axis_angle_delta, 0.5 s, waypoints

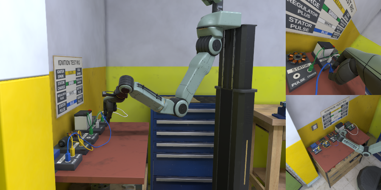R 672 -50 113, 14 -20 -97, 11 -97 21, 0, tips 19 42 149, 22 70 151, 8 54 76, -13 51 67. Base. Camera 900 1191 413, -33 -94 -14, -94 33 0

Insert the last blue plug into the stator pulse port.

position: 6.1 3.0 -0.9; rotation: 0.26 -0.86 -0.44 21.3; gripper: 0.1; thumb: 0.4 2.2 -0.8; index: 0.3 -2.2 -0.8; middle: 0.0 -0.1 0.1; ring: 0.0 0.0 0.0
base: 0.0 0.0 0.0
